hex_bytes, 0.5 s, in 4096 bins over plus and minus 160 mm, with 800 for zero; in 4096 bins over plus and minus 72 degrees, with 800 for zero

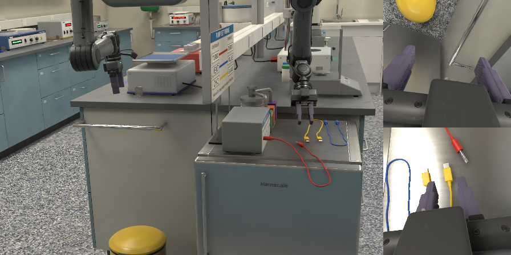R 406 493 1832, -6 72 -69, -100 0 9, 32. L -330 408 2164, 8 99 7, 6 -7 100, 94. Base. Camera 562, -1 27 96, 100 3 0

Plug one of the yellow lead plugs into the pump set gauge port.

7E98088FE80B8017F3A7F800800800800800800000800800800
